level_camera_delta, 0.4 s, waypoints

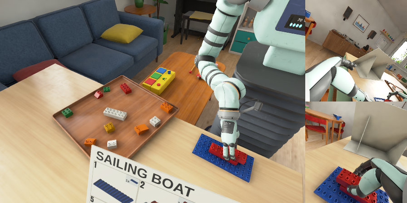R 268 502 271, 36 90 -24, -54 0 -84, 26, tips 11 21 104, 17 59 105, 3 60 105. L 562 397 112, -89 16 43, 43 -5 90, 81, tips 13 10 103, 18 -89 104, 3 -89 105. Base. Camera 549, 0 70 71, 100 0 0

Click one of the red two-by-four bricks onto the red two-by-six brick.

R500502500500500500486t504528490i500480493m501488496 L499500500500500500500 B500500500
